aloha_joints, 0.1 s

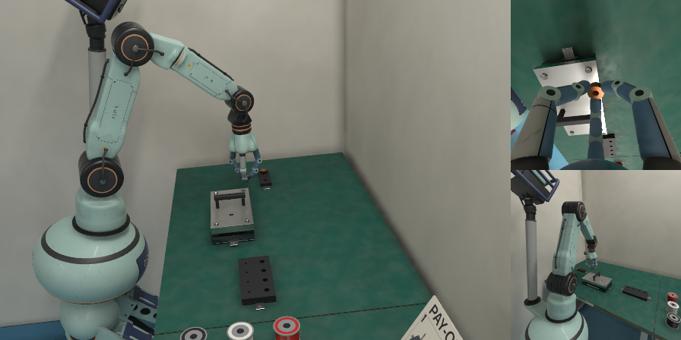R joints -17 7 115 -4 48 56, 376 117 122, 0 1 -100, 80 -61 0, 19, tips 0 -17 146, 14 9 146, -15 9 146. Torso joints 188. Base. Camera 369 -1341 817, 2 91 -42, 100 -6 -7
[-0.293, 0.128, 2.006, -0.063, 0.830, 0.982, 0.13, 0.000, -0.017, 0.146, 0.014, 0.009, 0.146, -0.015, 0.009, 0.146, 0.188, 0.000, 0.000, 0.000]

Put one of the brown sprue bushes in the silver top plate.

[-0.191, 0.045, 2.071, -0.039, 0.850, 0.840, 0.03, 0.000, -0.006, 0.142, 0.003, 0.002, 0.139, -0.002, 0.000, 0.139, 0.188, 0.000, 0.000, 0.000]
